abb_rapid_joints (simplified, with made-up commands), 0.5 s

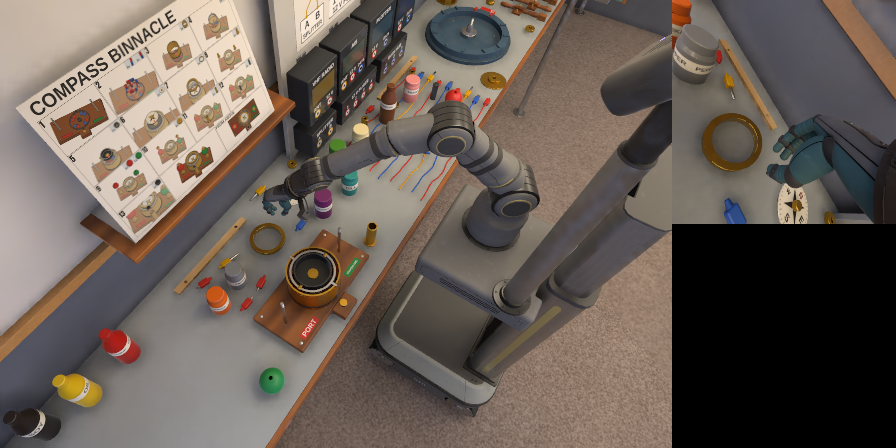R joints -32 38 -2 91 -29 17 38, 549 269 80, 2 -3 -100, 95 31 1, 15, tips 13 25 104, 20 53 105, 5 53 105. Torso joints 528. Base. Camera 66 742 1069, 29 -45 -85, -83 -56 1
MoveAbsJ [-31.8,37.7,-1.7,91.0,-29.4,16.6,37.7], v10, fine, tool0;
g_MoveTo 15.4;
Set_thumb [12.9,25.4,104.1];
Set_index [20.5,53.3,105.1];
Set_middle [4.9,53.4,105.4];
Set_torso [527.7];
Set_base [0.0,0.0,0.0];

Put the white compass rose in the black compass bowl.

MoveAbsJ [-20.1,38.3,6.0,92.0,-27.7,13.9,27.8], v100, fine, tool0;
g_MoveTo 15.2;
Set_thumb [13.0,25.1,104.1];
Set_index [20.5,52.8,105.4];
Set_base [0.3,0.0,0.0];
